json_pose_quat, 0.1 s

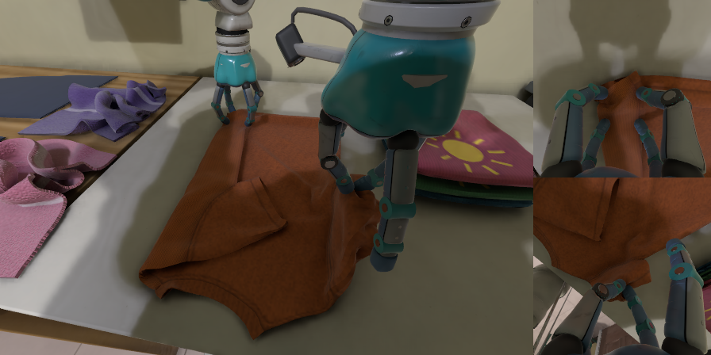R 304 -52 96, 0 -3 -100, 15 -99 3, 0, tips 0 -3 124, 75 0 122, 0 10 125, -76 0 122. L 563 136 16, 0 1 -100, 71 -71 -1, 53, tips 0 33 123, 33 0 123, 0 -33 123, -33 0 123. Base. Head 9 46. Camera 157 12 243, 69 10 -72, 15 -99 0
{"right": {"position": [0.304, -0.052, 0.096], "rotation": [0.016, 0.997, 0.078, -0.002], "gripper": 0.000, "thumb": [0.000, -0.003, 0.124], "index": [0.075, 0.000, 0.122], "middle": [0.000, 0.010, 0.125], "ring": [-0.076, 0.000, 0.122]}, "left": {"position": [0.563, 0.136, 0.016], "rotation": [0.007, -0.924, -0.383, -0.001], "gripper": 0.053, "thumb": [0.000, 0.033, 0.123], "index": [0.033, 0.000, 0.123], "middle": [0.000, -0.033, 0.123], "ring": [-0.033, 0.000, 0.123]}, "base": [0.000, 0.000, 0.000], "head": [0.151, 0.799]}

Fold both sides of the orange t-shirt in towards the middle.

{"right": {"position": [0.303, -0.036, 0.101], "rotation": [0.043, 0.998, 0.055, -0.003], "thumb": [0.000, 0.020, 0.106], "index": [0.076, 0.000, 0.122], "middle": [0.000, -0.025, 0.096], "ring": [-0.075, 0.000, 0.122]}, "left": {"index": [0.034, 0.000, 0.123], "middle": [0.000, -0.034, 0.123], "ring": [-0.034, 0.000, 0.124]}}
